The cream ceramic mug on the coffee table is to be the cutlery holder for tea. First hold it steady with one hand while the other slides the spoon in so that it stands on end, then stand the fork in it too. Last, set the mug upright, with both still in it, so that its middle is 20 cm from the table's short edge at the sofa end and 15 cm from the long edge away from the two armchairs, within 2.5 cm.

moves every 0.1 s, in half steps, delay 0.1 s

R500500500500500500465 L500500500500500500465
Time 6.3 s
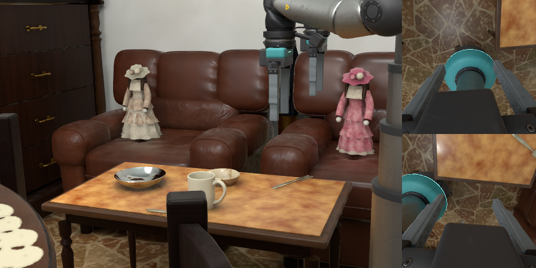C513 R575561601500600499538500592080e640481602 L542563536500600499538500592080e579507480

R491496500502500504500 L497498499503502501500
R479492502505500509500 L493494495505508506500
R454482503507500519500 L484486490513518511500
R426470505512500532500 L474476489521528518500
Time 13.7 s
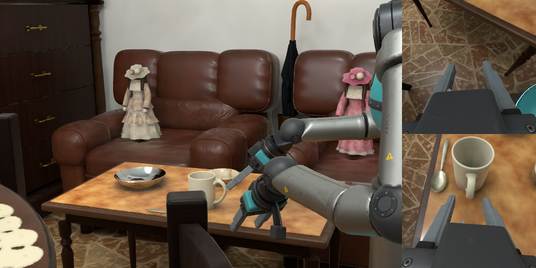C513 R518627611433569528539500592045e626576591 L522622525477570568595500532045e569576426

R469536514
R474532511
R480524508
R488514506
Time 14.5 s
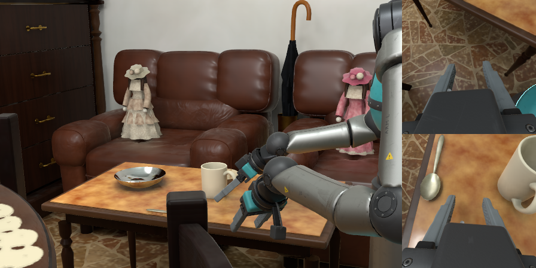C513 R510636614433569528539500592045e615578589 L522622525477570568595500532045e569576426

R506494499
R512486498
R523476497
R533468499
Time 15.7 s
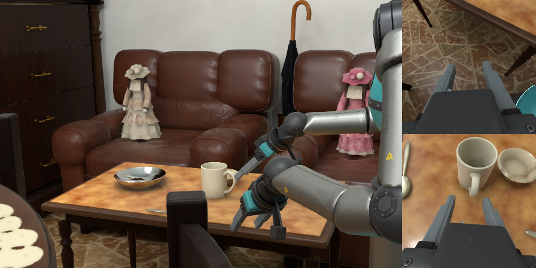C513 R525626630440570539555500584045e627574594 L522622525477570568595500532045e569576426

R473536518
R474534516
R479526516
R483522511
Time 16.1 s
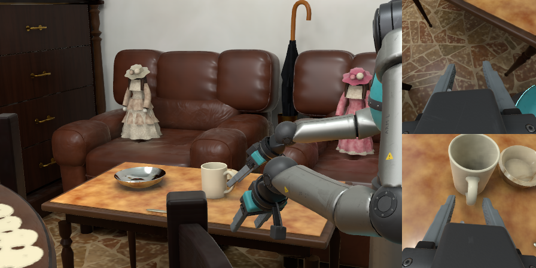C513 R520633634440570539555500584045e620575593 L522622525477570568595500532045e569576426

R489516508
R493510504
hold
hold
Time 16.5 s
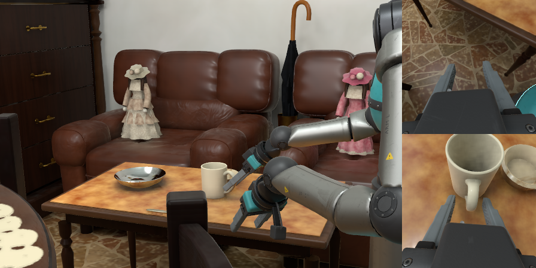C513 R518636635440570539554500584045e617576592 L522622525477570568595500532045e569576426

hold
R501500502500502500460
R501500502500502500460
R500500500500500500460
hold
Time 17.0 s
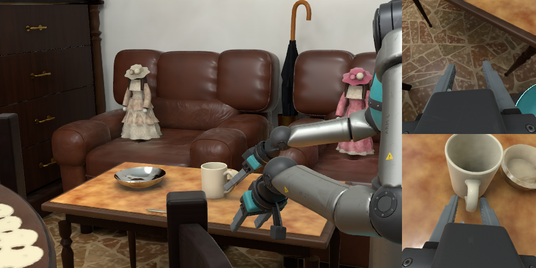C513 R518636635440570540555500583026e617576592 L522622525477570568595500532045e569576426

hold
hold
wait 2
R500498500
R500492500
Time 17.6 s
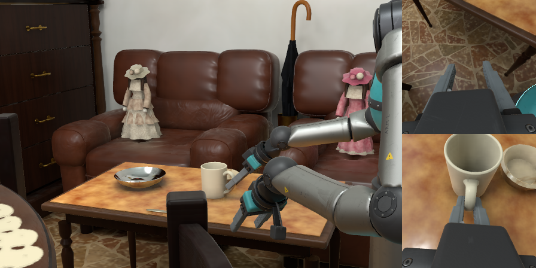C513 R518635635440570540555500584014e617576592 L522622525477570568595500532045e569576426

R501482497
R500470496
R508468485501504502500e518498500
R515472465501510502500e525510483
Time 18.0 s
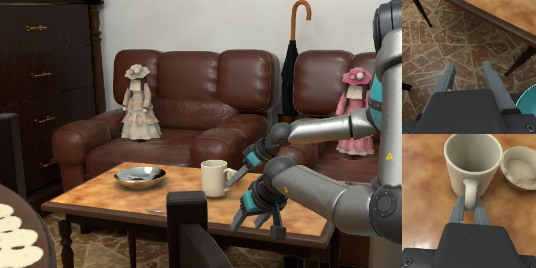C513 R519633634441570539555500584014e618575593 L522622525477570568595500532045e569576426

R526482441503516501500e529526460
R536492422503522501500
R544498412503524501500
R545498409502526499500
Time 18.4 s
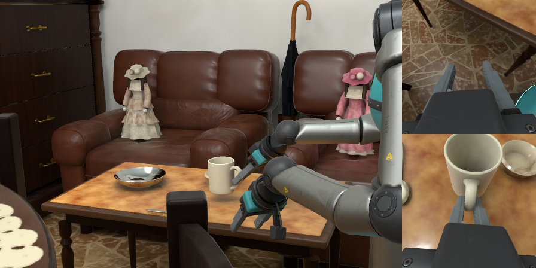C513 R525629621447570548566499575014e625582581 L522622526477570568595500532045e569576426

R547498408502526499500
R546498406500526500500
R544502407500526500500e515518416
R542502408501528502500e507514415
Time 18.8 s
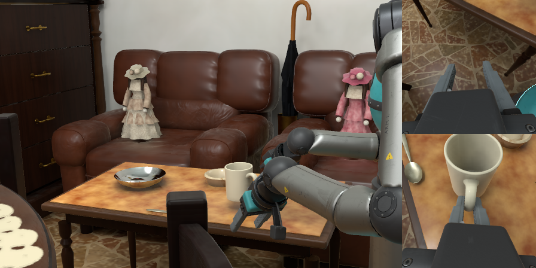C513 R534628603457570556578498563014e628586567 L522622526477570568595500532045e569576426

R540502412501532502500e500510410
R533504417501534502500e490504413
R526508430499532503500
R519514450499524503500
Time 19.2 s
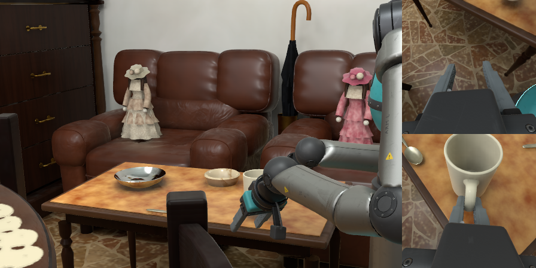C513 R543629582473570566592499540014e627588544 L522622525477570568595500532045e569576426

R512520467501514502500
R505524484501506502500
R501522497
R500518500
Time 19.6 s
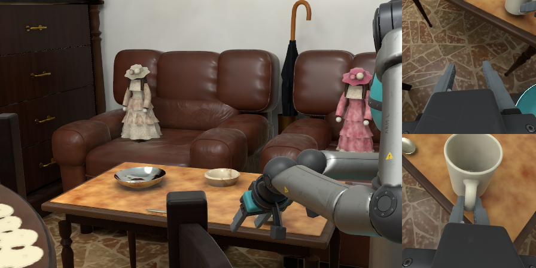C513 R546633577478570568595500530014e626588540 L522622525477570568595500532045e569576426

R500512500
R500508500
R500508500
hold
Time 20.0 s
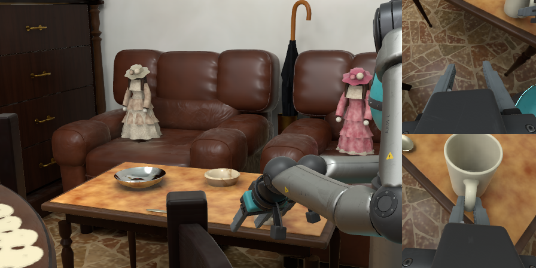C513 R545635577478569569595500530014e626588540 L522622525477570568595500532045e569576426

hold
R500500500500500500500
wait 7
R500500500500500500540
R500500500500500500540
